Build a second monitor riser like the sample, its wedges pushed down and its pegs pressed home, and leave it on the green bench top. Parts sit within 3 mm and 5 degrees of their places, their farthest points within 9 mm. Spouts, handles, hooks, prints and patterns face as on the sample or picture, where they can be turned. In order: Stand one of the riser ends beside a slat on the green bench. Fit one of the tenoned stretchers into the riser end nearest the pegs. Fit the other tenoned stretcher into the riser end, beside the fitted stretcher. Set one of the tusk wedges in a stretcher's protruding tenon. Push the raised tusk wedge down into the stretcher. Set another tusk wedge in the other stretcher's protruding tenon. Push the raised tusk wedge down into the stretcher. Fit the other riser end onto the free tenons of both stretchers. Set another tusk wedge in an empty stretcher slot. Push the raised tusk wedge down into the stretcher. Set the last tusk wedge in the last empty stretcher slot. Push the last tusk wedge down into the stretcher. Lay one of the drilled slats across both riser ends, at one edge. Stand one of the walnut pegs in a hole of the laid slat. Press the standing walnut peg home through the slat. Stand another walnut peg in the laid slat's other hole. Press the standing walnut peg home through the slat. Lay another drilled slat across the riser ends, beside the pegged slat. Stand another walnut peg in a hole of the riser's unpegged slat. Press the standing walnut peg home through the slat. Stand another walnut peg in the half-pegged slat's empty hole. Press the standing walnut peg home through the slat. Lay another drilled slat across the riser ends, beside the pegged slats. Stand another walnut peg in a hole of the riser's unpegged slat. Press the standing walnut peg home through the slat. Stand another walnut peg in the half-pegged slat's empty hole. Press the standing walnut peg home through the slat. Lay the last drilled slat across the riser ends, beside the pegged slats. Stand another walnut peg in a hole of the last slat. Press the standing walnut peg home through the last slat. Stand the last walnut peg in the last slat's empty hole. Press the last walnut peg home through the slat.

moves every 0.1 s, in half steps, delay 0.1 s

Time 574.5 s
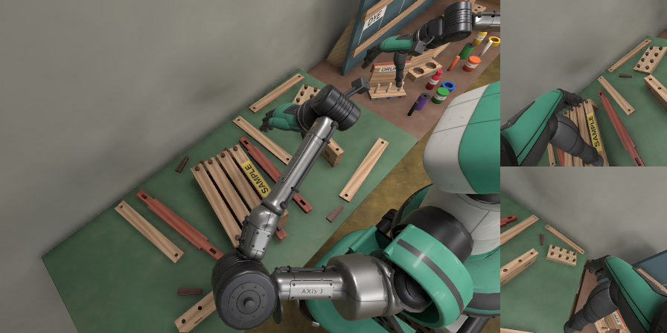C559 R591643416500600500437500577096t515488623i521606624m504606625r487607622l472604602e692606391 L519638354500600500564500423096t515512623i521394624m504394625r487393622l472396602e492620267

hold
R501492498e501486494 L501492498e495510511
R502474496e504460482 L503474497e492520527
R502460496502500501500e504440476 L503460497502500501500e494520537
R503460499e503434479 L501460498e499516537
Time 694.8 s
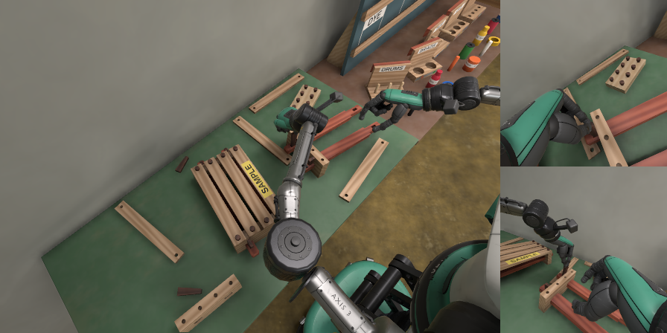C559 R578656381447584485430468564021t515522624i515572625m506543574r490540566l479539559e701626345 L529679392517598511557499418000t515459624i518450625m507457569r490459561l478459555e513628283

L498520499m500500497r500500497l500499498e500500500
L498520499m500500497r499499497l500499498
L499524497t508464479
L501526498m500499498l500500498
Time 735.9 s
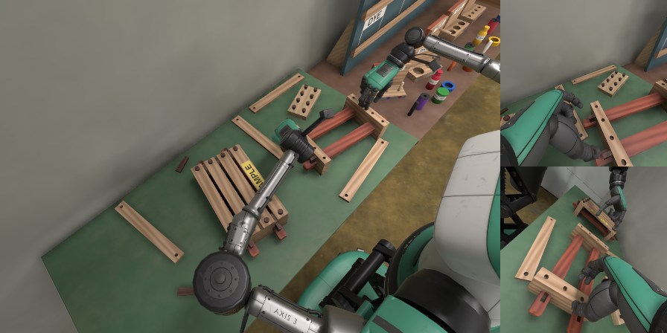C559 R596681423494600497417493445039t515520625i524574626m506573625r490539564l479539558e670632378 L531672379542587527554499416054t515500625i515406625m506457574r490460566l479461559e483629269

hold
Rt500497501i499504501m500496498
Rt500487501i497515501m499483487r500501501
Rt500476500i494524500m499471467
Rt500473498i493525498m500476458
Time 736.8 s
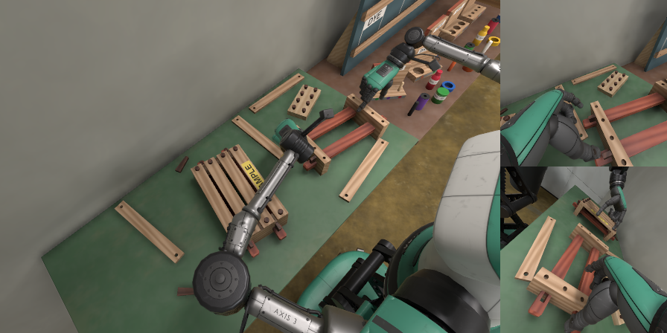C559 R596681423494600497417493445068t515490624i516602625m506543579r490540566l478539559e670632378 L531672379542587527554499416054t515500625i515406625m506457574r490460566l479461559e483629269

Rm500501497
hold
hold
L484500477499502506500t500497500i500506501
L467498457497506512500t500492500i500511501
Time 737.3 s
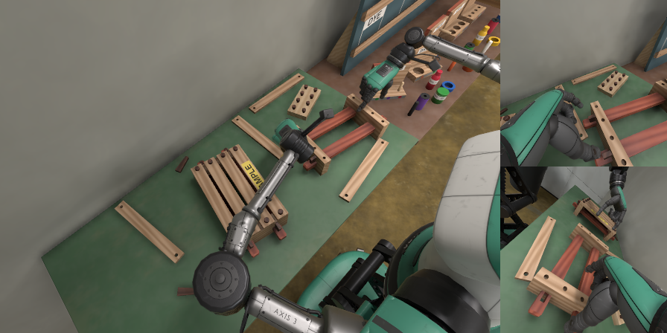C559 R596681423494600497417493445069t515488623i515601625m506544574r490540566l478539559e670632378 L530672379542587526554499416054t515500625i515406625m506457574r490460566l479461559e483629269

R499498497 L452496437495508515500t500489500i500513500
L443496422494510519500t500490500i500510500e481480426
L439498416493512521500t500490500i500510500
L441498417493512521500t500490500i500512500
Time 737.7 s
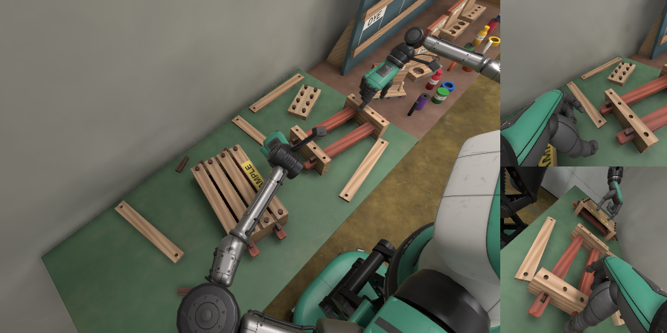C559 R596680423494600497417493445069t515488623i515601625m506544574r490540566l478539559e670632378 L519672364532592521548503413036t515489625i515420626m506457574r490460566l479461559e479627257

L441500417493512521500t500491500i500505500
L439498416492512523500t500491500i500506500
L439498416490512522500t500497499i500507499e503492409
L439498416491512520500t501485496i502521494m500500498r500499498l500499498e511492413
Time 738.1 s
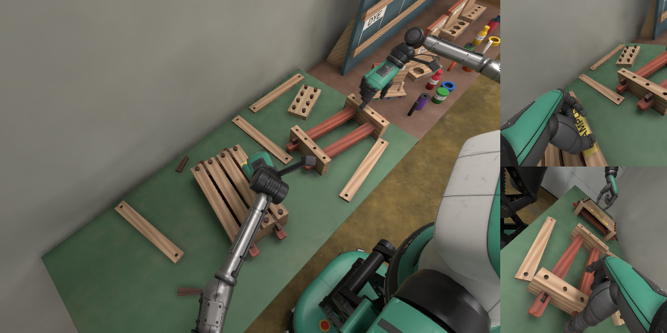C559 R596681423494600497417493445069t515488623i515601625m506544574r490540566l478539559e670632378 L505672346517597514540506408020t515478625i515429626m506457574r490460566l479461559e477626237

L441498417493512521500t500498500i500501500m500500501r499500500l500500501
L441500417493512521500t501490498i501507498m500500499r500500499l500500499
L441500417491512520500t500505502i499490503m500500501r500500501l500500501
L439500416491512520500t500504501
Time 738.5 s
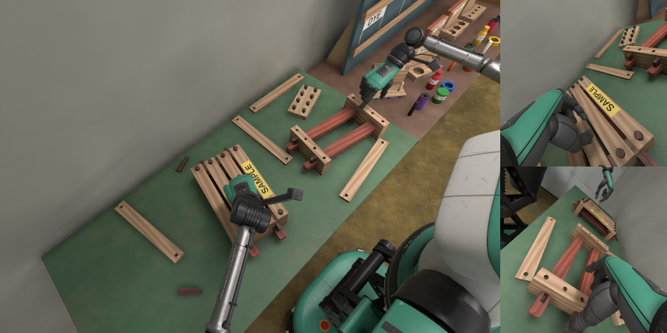C559 R596681423494600497417493445069t515488623i515601625m506544574r490540566l478539559e670632378 L491672327503600508530507405007t516470623i516439624m506457573r490460565l478461559e481626218

L439500416492512523500m500500501
L442502415492514523500i499497500
L442506415491512520500
L441512417493512521500
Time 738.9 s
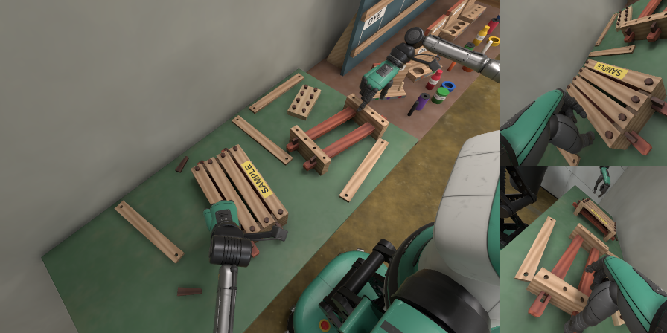C559 R596681423494600497417493445069t515488623i515601625m506544574r490540566l478539559e670632378 L477672309487599504520506402016t515475624i515432625m506457574r490460566l478461559e489629200

L442522419493512521500
L445536423493512521500e547516449
L448550426492510518500e544516456
L451562432493510516500e540512463
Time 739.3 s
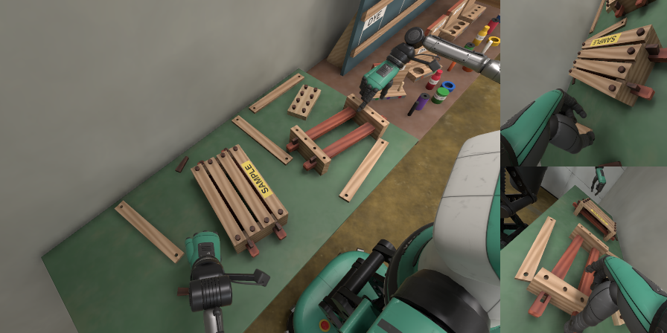C559 R596681423494600497417493445069t515488623i515601625m506544574r490540566l478539559e670632378 L464679291472596501511504401016t515475624i515432625m506457574r490460566l478461559e500632187

L454566436494510517500e537508471
L457570439495508515500e529506478
L464562449496506514500
L473546462496506509500
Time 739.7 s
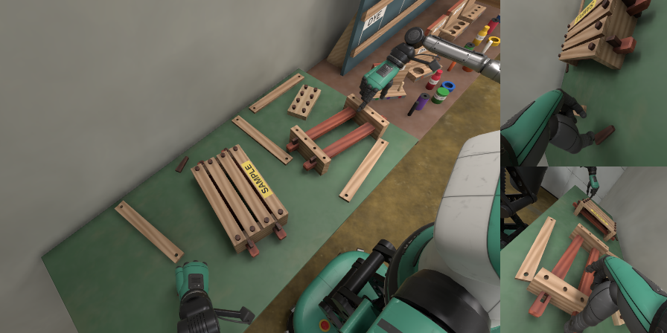C559 R596680423494600497417493445069t515488623i515601625m506544574r490540566l478539559e670632378 L454693278462592499504501400016t515475624i515432625m506457574r490460566l478461559e508634180

L486524478498504505500
hold
L500500500
hold
hold
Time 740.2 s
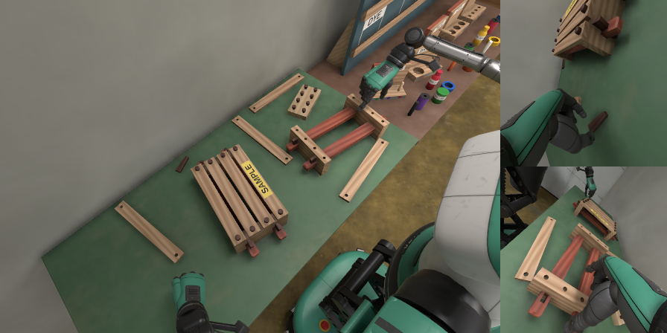C559 R596681423494600497417493445069t515488623i515601625m506544574r490540566l478539559e670632378 L451698274458591499502500400016t515475624i515432625m506457574r490460566l478461559e510634179

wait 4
L497516507
L494532513
L491538511
L491538505t500496500i500503500
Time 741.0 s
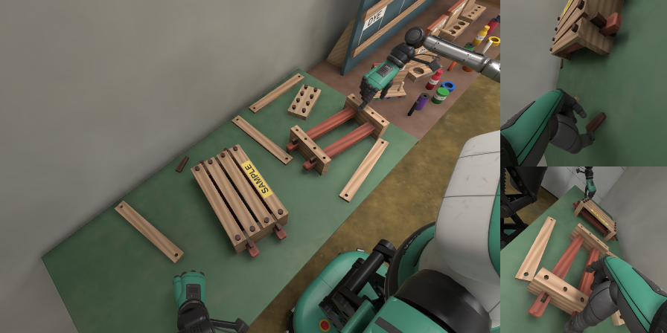C559 R596680423494600497417493445069t515488623i515602625m506544574r490540566l478539559e670632378 L450701275458591499502500400016t515475624i515432625m506457574r490460566l478461559e507634180

L495526502t500494500i500505500
L498512499
L500504500t500495500i500505500
Lt500496500i500505500
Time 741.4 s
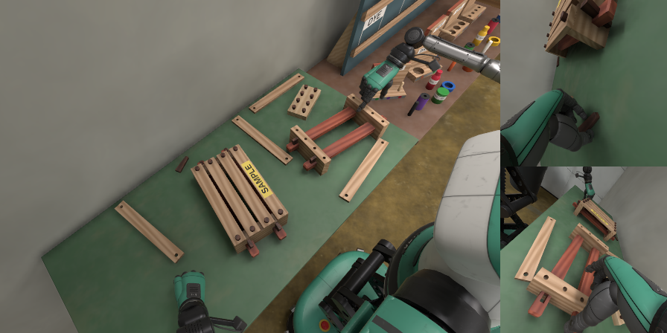C559 R596680423494600497417493445070t515488623i515602625m506544574r490540566l478539559e670632378 L449707276458591499502500400010t515471624i515435625m506457574r490460566l478461559e505633182

Lt501495500i501506500
L501504498498498499500t500495500i501507500
Lt500499499i500503499
L499504497498500499500t500495498i501507497m500500499r500500499l501500499
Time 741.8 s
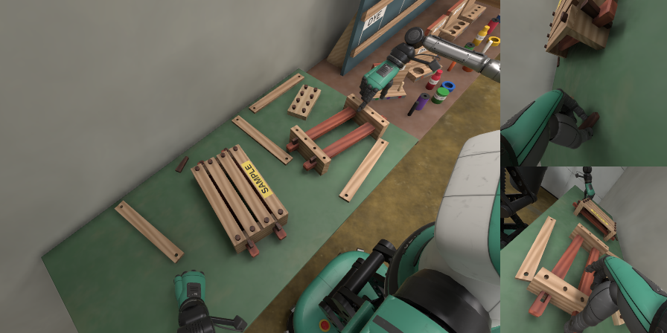C559 R596681423494600497417493445070t515488623i515602625m506544574r490540566l478539559e670632378 L449706276458591499502500400005t515467625i515438626m506457574r490460566l478461559e505633183

Lt501493498i502509497m500500497r500500497l501500497
hold
Lt501493498m500500497r500500497
Lm500500497r500500497l500500498
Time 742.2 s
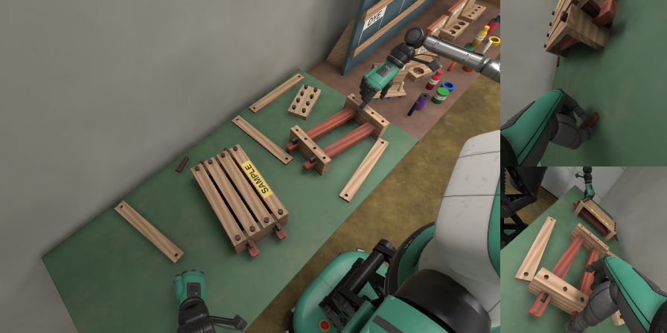C559 R596681423494600497417493445070t515488623i515602625m506544574r490540566l478539559e670632378 L449707276458591499502499400004t515467624i516439626m506456572r490460563l479461557e504633183

Lm500500497l500500498
Lm500500497r500500497l500499498
hold
Lm500500497r500499498l500499498
hold
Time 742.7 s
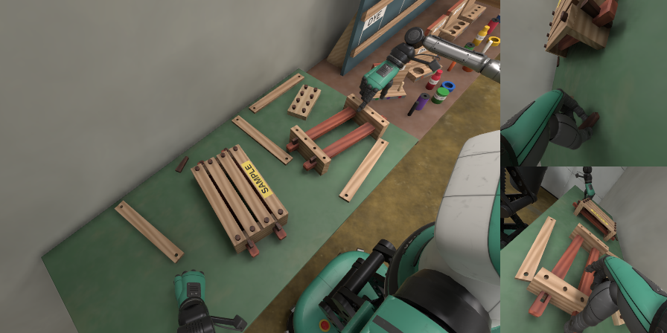C559 R596681423494600497417493445070t515488623i515602625m506544574r490540566l478539559e670632378 L449706276458591499502499400004t515467624i516439626m507456567r490460559l479460554e504633183

hold
Lm500499498r499499499l500499499
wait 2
R477490492496508494500t500506501i500499500 L502504496504500500500
R456480485490518487500t500513502i500493501 L500502496509500500500
R444474479488522482500t500517501i500489500 L502482496507500499500
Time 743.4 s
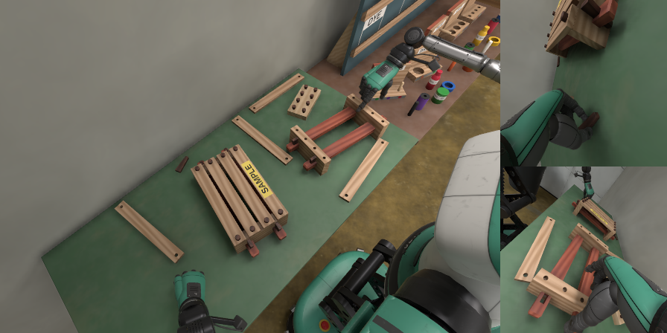C559 R594680422495600495415494447068t515489623i515601625m506544574r490540566l478539559e669632378 L449707276458591500502501400005t515467624i516439626m507455564r490458558l478459552e505633182

R440472478487524479500t500514500 L505458504502502501500
R438470477486526478500t500511500 L516440527500506504500t501495499i500506498m500500501e504508495
R438472477486526478500t500512500i500495499e453484521 L529436548500510511500t501496499i500505498m500501502r500500501l501501501
R440474478487526479500t500514500i500489500 L537434565501512513500m500501503r500500502l501501502
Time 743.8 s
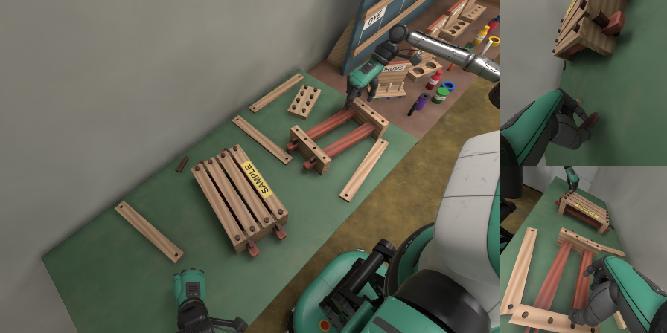C559 R582674417509598485407503464044t515507624i515590625m506544574r490540566l478539559e662631382 L451699278457590504500504400005t515467624i516439626m507455564r490458558l478459552e507634181

R439472479487526479500i500487500 L542434573500514515500
R440474478487526479500t500509500i500488500 L545436577498516514500
R440474478487526479500t500508500i500488500 L546436578498516514500
R440474478486526478500t500504500 L546436578500516515500
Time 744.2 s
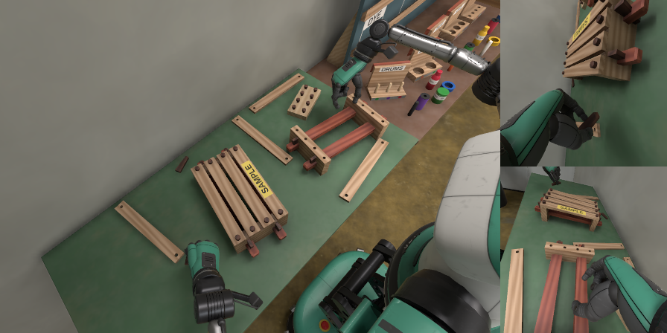C559 R569668412521594473403516481024t515521624i515577625m506544574r490540566l478539559e651628386 L459685294448585508489503401005t515468624i515439625m507456567r490458560l479459554e501633185

R439472479487526479500t501505499i501492499m500500499r500500499 L547438576500518515500
R440474478487526479500t500499500i499498500m500501500r499500500 L549442577500518515500
R440474478487526479500t500501500i500497500m500500501e437478503 L553446578501518518500
R440474478487526479500t501511497i501488497m500500498r500500499l501500499e435476499 L559452579500518520500
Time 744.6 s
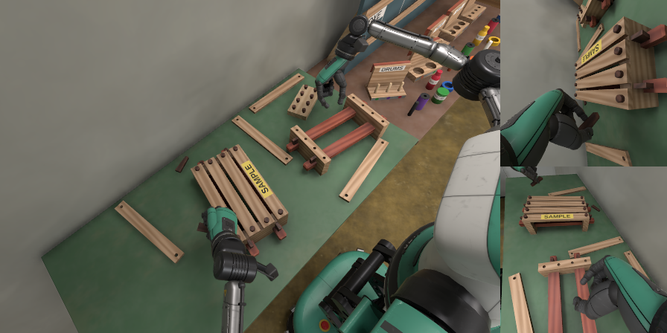C559 R556662407529586458405531498014t515527624i516567625m506544574r490540565l478539559e637625388 L469671311440579515476500403005t515468624i515439625m507456567r490458560l479459554e491630196

R442474478487526479500t500501500i500498500m500499500r500500501l501500501e434482497 L563458579500520520500
R442472478485526480500t500504499i500496499r501500500l501500500e432482491 L568462579500520520500e462468590
R442474478485526480500t500510497i501490497m500500498r500501498l500500498 L573472577498520519500e467468593
R442474478487524479500t500499500i499500500m500501500r500501500l500500501 L575476577500520520500e475472600
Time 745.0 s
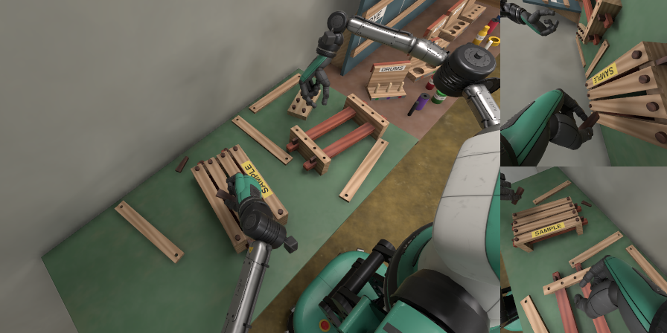C559 R543656401532576443412546512007t515530623i516562625m506543574r490540566l479539559e622621387 L483662328432569524463495407005t515468624i515439625m507456567r490458560l479459554e482625214

R443476477487524479500t500495502i499506502m500501501r500500501l500500501 L576484576500522520500e483478602
R443476477487526479500m500500502 L578490575500522520500e492476606
R443474475487526479500 L581494573500522520500
R447482467487524479500 L583500570499522522500t501494499
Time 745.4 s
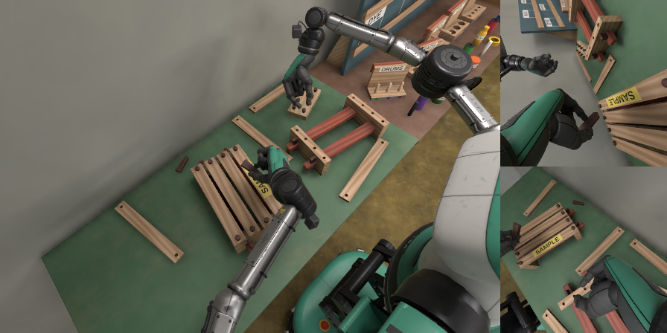C559 R530649396531564430424561522009t515529624i515563625m506544574r490540566l479539560e606617383 L499657345427559534450488414005t515468624i515439625m507456567r490458560l479459554e478619237

R453488459487524479500 L584502568499522522500t501493498i501506499
R475506454490516487500 L584508568500522520500m500500499r500500499e526486604
R499518453496506494500 L583510565498520519500t500492498i501508498l500500499
R509514471 L574508555499518517500t500493498m500499498r500499498
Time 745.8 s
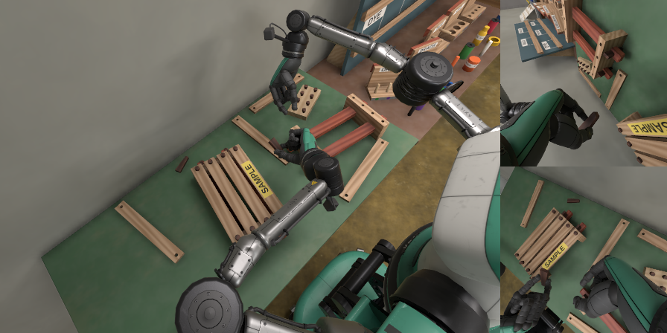C559 R521647387527554420437573527011t515528625i515564626m506544574r490540566l479539560e596617378 L517658361425548546440479423004t516467624i516439626m507456567r490458560l479459554e481616260

L556508541501514513500
R501500498 L528506521501508507500l500499499
L506502505t500494498i501507498
Lt500496499i501505499m500500501l501500500
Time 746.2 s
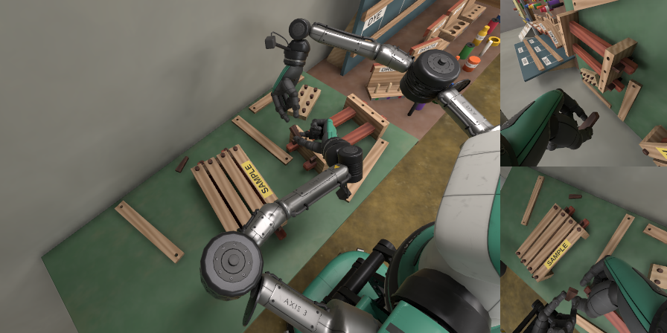C559 R522649384527553420438574528011t515528625i515564626m506544574r490540566l479539560e600618381 L529659370425540553435472429005t515467624i515439626m507455565r490458558l478459553e487615274

Lr500501501l501501501
R501500498 Lm500501502r500501502l501501502
R503508488502498501500
R504516476502496501500
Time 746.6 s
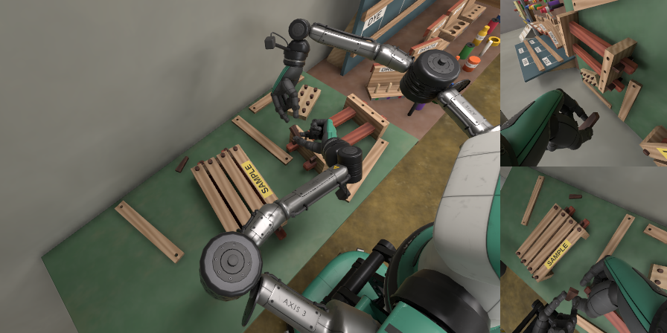C559 R522649383527553420438574527011t515528625i515564626m506544574r490540566l479539560e600618381 L529659370426540553435472430005t515468624i516439626m507456566r490458559l479460553e487615274

R507518470
R510516474500498500500t500504500i500496500
R508512482t500506500i501494500
R504506491e510496502
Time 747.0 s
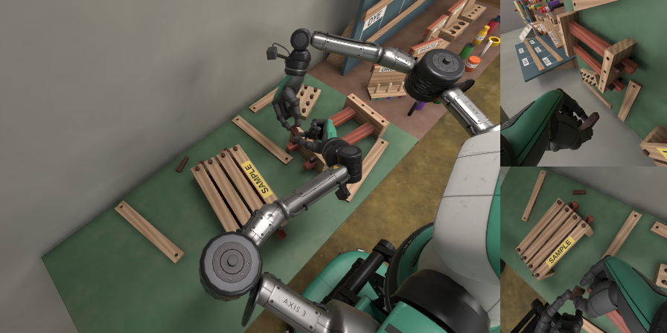C559 R523653378529554421437573527010t515529625i515564626m506544574r490540566l479539560e605620383 L529659370426540553435472430005t515468624i516439626m507456567r490458560l479460554e487615274

Rt500505500i501494500 L500500500498500499500
Rt499505500i500494500
Rt499505500i500494500
R501500498t500502499i500497499
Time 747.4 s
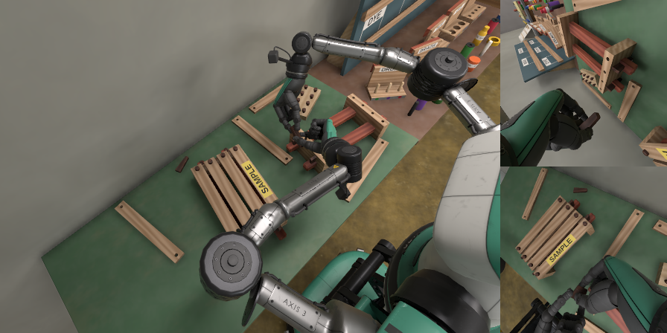C559 R524654377529554421437573527000t515535625i516557626m506543574r490540566l479539560e606619383 L529659370426541553434472430005t515468624i516439626m507456567r490458560l479460554e487615274

Rt501506498i501493497m500500499r500500499l500500499
Rt501510496i502489495m500500497r500500497l500500497
Rt501511496i502488495l501500497 Lt500496499i500504499m500500501
Rt501509497i502490497m500500497r500500497 Lt500499500i500501500m500500501
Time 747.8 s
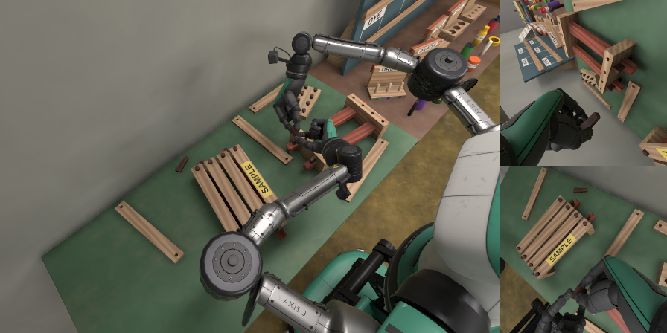C559 R524654377529554421437573527000t515536624i516556626m506544573r490540565l479539558e606619383 L529659370426541553434472430005t515468624i516439626m507456567r490458560l479460554e487615274

Rt501508497i501492497m500500497r500500497l501501497 Lt500501500i500499500m500500499
Rt501507498i501492498m500500497 Lt500502500i500499500m500500499
Rm500500497r500500497 Lt500502500i500498500
Rt501507498i501493498m500500497r500500497l500500498 Lt501503500i500497500
